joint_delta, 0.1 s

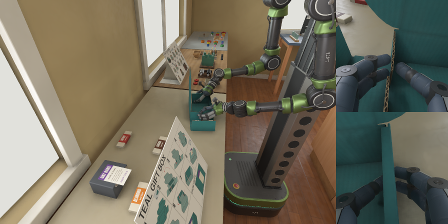R joints -7 -16 97 52 -49 54, 497 -114 877, 69 2 -72, 4 -100 1, 3, tips 0 -11 144, 12 9 145, -12 9 145. L joints -19 -24 95 92 -18 8, 473 103 903, 91 7 -40, 8 -100 1, 7, tips 0 13 145, 12 -10 146, -12 -10 146. Torso joints 755. Base. Camera 558 1026 1554, 10 -82 -57, -99 -10 -3

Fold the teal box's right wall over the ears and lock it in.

R501495483531522451497t500529481i500478489m500479489 L499501500500502499548t500532499i500475500m500475500 B500500500
